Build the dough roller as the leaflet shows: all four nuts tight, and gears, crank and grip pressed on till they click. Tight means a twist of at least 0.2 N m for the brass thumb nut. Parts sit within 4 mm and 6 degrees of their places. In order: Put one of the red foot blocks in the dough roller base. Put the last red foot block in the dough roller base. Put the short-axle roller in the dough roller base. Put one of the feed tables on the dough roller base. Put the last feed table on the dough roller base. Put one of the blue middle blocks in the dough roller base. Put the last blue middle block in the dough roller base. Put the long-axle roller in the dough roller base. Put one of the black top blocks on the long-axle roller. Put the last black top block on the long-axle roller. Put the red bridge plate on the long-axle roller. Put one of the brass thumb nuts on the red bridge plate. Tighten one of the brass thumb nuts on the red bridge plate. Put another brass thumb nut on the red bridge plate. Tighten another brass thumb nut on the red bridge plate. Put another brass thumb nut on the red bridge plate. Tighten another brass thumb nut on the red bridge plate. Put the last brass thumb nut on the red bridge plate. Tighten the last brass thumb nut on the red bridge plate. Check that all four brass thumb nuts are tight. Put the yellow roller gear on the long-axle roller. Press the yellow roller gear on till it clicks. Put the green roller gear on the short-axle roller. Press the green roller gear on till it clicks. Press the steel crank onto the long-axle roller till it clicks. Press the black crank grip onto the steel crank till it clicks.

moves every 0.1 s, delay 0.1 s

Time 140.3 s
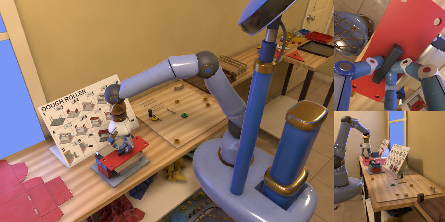C535 R455688446503600498426504567008t500482646i506507643m494507642e530602459

R495499508
R490499516499500500500
R486500522499500499500
R484500524
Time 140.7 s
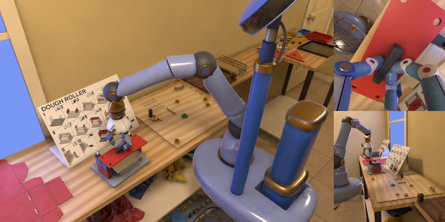C535 R452688450503600497426504567008t500482646i506507643m494507642e529603460

R484500524499501499500
R485500523
R489500517
R493500510500500500500
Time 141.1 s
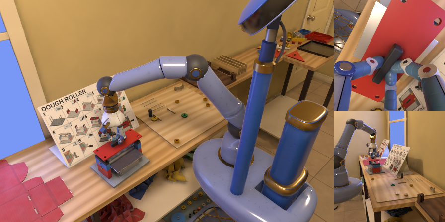C535 R445688460505600496426506567008t500482646i506507643m494507642e522607464

R497501504
R500503502
R501504501
R501504500
